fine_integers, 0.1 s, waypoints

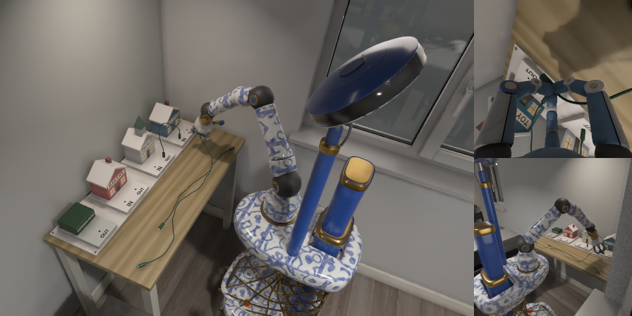R 607 -252 91, 34 -28 -90, -16 92 -35, 1, tips 0 -8 130, 8 3 133, -9 3 133. Base. Camera -134 962 1277, 29 -67 -68, -88 -47 9
60746,-25225,9146,-3098,27662,-4712,129,0,-790,13028,819,267,13276,-905,264,13286,0,0,0

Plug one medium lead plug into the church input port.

60355,-21836,10384,-187,27645,-3168,0,0,-412,12793,-275,-129,12527,173,-28,12505,55,38,1
